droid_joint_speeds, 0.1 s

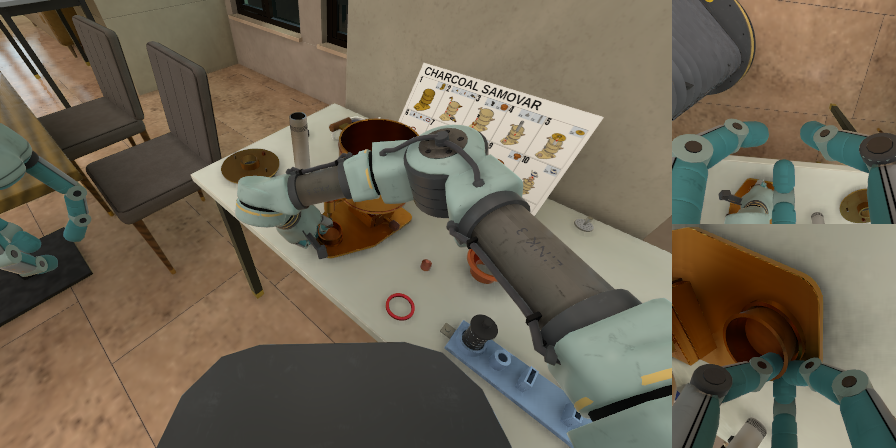R joints 88 -7 -111 77 -149 106 143, 565 35 36, 44 -33 -83, 2 94 -35, 0, tips 0 -9 147, 2 6 144, -6 4 146. L joints 125 66 -89 129 -108 135 99, 313 309 311, 0 0 -100, 14 99 0, 29, tips 0 23 146, 19 -11 146, -20 -11 147. Torso joints 251. Base. Camera 105 1 566, 67 -1 -74, -2 -100 0

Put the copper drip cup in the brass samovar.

[0.00, 0.00, 0.00, 0.00, 0.00, 0.00, 0.00, 0.98, 0.000, -0.015, 0.006, 0.019, 0.006, 0.001, -0.016, 0.007, 0.002, 0.00, 0.00, 0.00, 0.00, 0.00, 0.00, 0.00, 0.79, 0.000, 0.000, 0.000, 0.000, 0.000, 0.000, 0.000, 0.000, 0.000, 0.000, 0.000, 0.000, 0.00]
